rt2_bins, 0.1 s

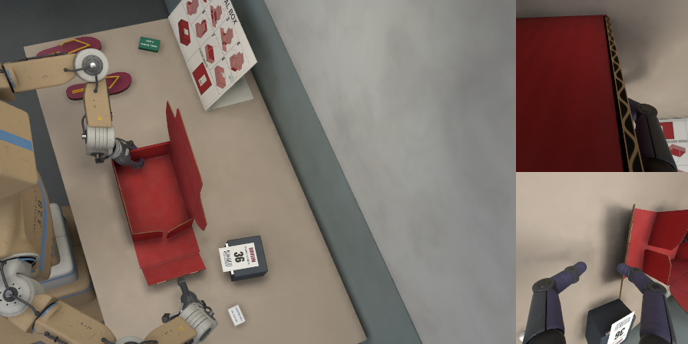R 425 -337 65, 0 52 -86, 0 86 52, 46, tips 0 -32 146, 0 31 146. L 421 145 20, 56 2 -83, -1 100 2, 5, tips 0 14 146, 0 -8 146. Base. Camera 234 -586 1760, 29 30 -91, 93 -32 19

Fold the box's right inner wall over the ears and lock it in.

0 128 128 128 128 128 128 160 128 128 128 128 128 128 128 128 128 128 128 128 255 128 128 128 128 128 128 128 128 128
